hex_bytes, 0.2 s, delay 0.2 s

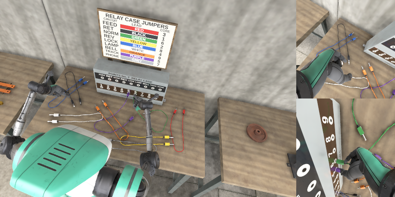R 23 1109 810, -58 24 78, 31 95 -6, 12, tips 15 28 124, 15 67 126, 6 43 74, -10 40 66, -22 39 59. L -420 1029 749, 74 68 0, 44 -48 -76, 27, tips 14 -17 124, 15 -76 126, 6 -43 74, -10 -40 66, -21 -39 60. Base. Camera 2055, 8 80 59, 99 -11 0

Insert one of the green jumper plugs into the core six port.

8017F9803800800800E208008008008057F17FF800800800800800800800800800800800800800800800B80800800800800800800800800800800800800800800800800800800
